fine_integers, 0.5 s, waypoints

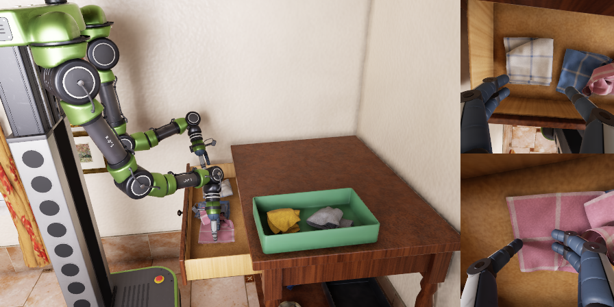R 437 -50 641, 0 0 -100, 13 99 0, 45, tips 0 -32 145, 12 31 146, -12 31 146. L 443 286 762, 21 -2 -98, -8 -100 0, 90, tips 0 54 146, 12 -53 147, -12 -52 147. Base. Camera 363 -1187 1542, 12 89 -43, 99 -16 -5
43715,-4969,64053,-2119,-31302,31,4532,0,-3182,14526,1152,3063,14645,-1151,3057,14642,44274,28560,76193,31122,-1304,3309,8951,0,5418,14564,1151,-5251,14695,-1152,-5234,14688,0,0,0

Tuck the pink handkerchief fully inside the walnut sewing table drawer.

43764,-4971,63043,-2116,-31305,26,4540,0,-3165,14560,1151,3058,14665,-1151,3095,14649,44277,28563,76191,31126,-1305,3310,8971,0,5405,14593,1152,-5244,14697,-1152,-5272,14685,4,0,0
